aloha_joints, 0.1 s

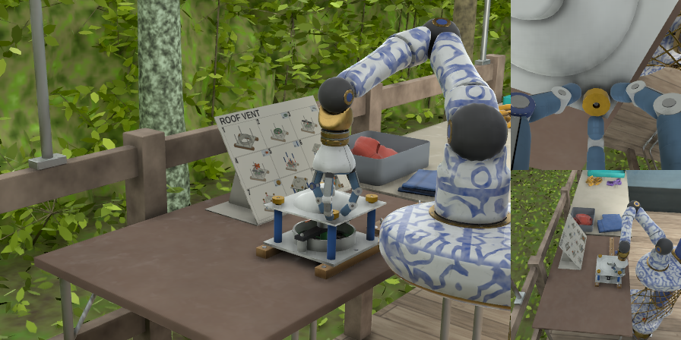R joints -103 -65 -89 141 -73 71 -88, 344 -36 139, 0 0 -100, -85 52 0, 35, tips 0 -25 146, 22 13 146, -22 13 147. Torso joints 579. Base. Camera 44 1471 665, 29 -92 -27, -95 -30 0
[-1.793, -1.129, -1.553, 2.458, -1.270, 1.246, -1.530, 0.24, 0.000, -0.025, 0.146, 0.022, 0.013, 0.146, -0.022, 0.013, 0.147, 0.579, 0.000, 0.000, 0.000]

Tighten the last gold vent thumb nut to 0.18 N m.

[-1.793, -1.126, -1.555, 2.458, -1.270, 1.243, -1.513, 0.19, 0.000, -0.021, 0.146, 0.018, 0.011, 0.146, -0.018, 0.011, 0.147, 0.579, 0.000, 0.000, 0.000]
